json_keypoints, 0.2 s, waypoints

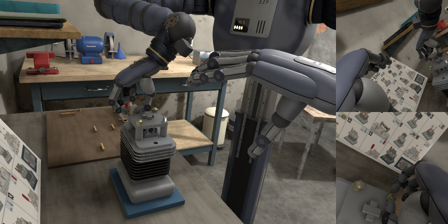R 517 -79 1056, 0 0 -100, 82 -57 0, 5, tips 18 33 106, 19 61 108, 7 45 64, -10 41 57, -22 41 51. L 594 197 1166, 3 -65 -76, -4 76 -65, 96, tips 15 12 123, 21 -106 124, 4 -107 125, -13 -107 121, -28 -103 103. Base. Camera 895 335 1286, -72 -58 -36, -65 76 7
{"right": {"points": [517.8, -78.8, 1175.7, 507.2, -71.7, 1055.7, 527.6, -85.9, 1055.6], "thumb": [17.5, 33.0, 106.3], "index": [18.8, 61.2, 108.0], "middle": [6.6, 44.5, 64.1], "ring": [-9.6, 40.7, 56.7], "little": [-22.2, 40.9, 51.5]}, "left": {"points": [590.1, 274.3, 1257.1, 591.8, 241.1, 1128.1, 596.0, 152.7, 1203.1], "thumb": [15.3, 12.4, 122.9], "index": [21.3, -105.8, 124.2], "middle": [4.4, -106.6, 125.0], "ring": [-12.6, -106.9, 121.5], "little": [-27.9, -103.0, 103.0]}, "base": [0.0, 0.0, 0.000]}

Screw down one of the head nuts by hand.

{"right": {"points": [519.5, -79.9, 1175.3, 506.0, -81.9, 1055.4, 532.0, -77.8, 1055.3], "thumb": [18.1, 31.7, 106.4], "index": [18.8, 62.6, 108.1], "middle": [6.6, 43.6, 69.7], "ring": [-9.6, 40.2, 60.2], "little": [-21.2, 39.9, 55.0]}, "left": {"points": [589.8, 273.5, 1256.9, 591.6, 240.3, 1127.8, 595.7, 151.8, 1202.7], "thumb": [15.8, 11.6, 123.5], "index": [21.3, -106.0, 124.3], "middle": [3.9, -106.0, 125.4], "little": [-28.1, -104.2, 101.7]}}
